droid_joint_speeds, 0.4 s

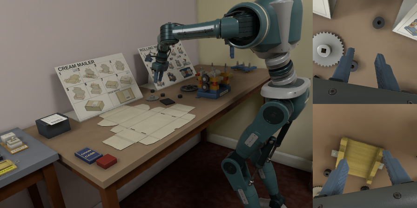R joints 117 71 -124 123 -87 78 19, 366 -304 168, 0 0 -100, -51 86 0, 58. L joints 89 25 -109 71 -100 60 -125, 621 159 95, 32 2 -95, 7 -100 0, 36. Torso joints 418. Base. Camera -399 1211 471, 67 -66 -34, -73 -68 -10

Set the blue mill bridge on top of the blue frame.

[-0.18, 0.39, 0.13, -0.42, -0.10, 0.10, -0.02, 0.47, -0.23, -0.40, 0.02, -0.71, -0.08, -0.26, -0.15, 0.68, 0.003, 0.000, 0.000, 0.000]
